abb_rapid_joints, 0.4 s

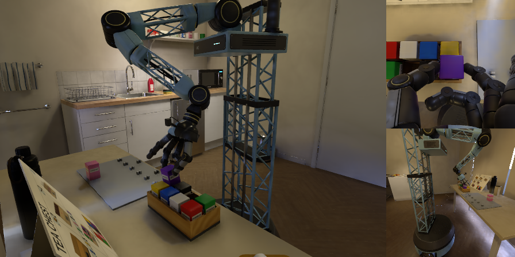R joints 6 96 40 128 18 -75 44, 443 319 139, 51 22 -83, 30 -95 -7, 42, tips 0 -32 176, 30 115 165, 0 34 180, -30 -26 119. Torso joints 823. Base. Camera 648 1061 481, -35 -90 -25, -93 37 -2
MoveAbsJ [5.7,95.6,40.3,128.0,18.0,-74.7,44.0], vmax, fine, tool0;
g_MoveTo 42.5;
Set_thumb [0.0,-31.9,176.1];
Set_index [30.3,115.3,164.5];
Set_middle [0.0,33.9,179.7];
Set_ring [-30.3,-25.5,118.9];
Set_torso [823.1];
Set_base [0.0,0.0,0.0];

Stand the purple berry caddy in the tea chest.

MoveAbsJ [1.6,98.6,38.8,125.9,16.5,-81.9,44.7], vmax, fine, tool0;
g_MoveTo 28.0;
Set_thumb [0.0,-21.8,173.5];
Set_index [30.3,116.0,164.0];
Set_middle [0.0,19.4,176.5];
Set_ring [-30.3,-25.2,119.1];
Set_base [0.2,0.0,0.0];
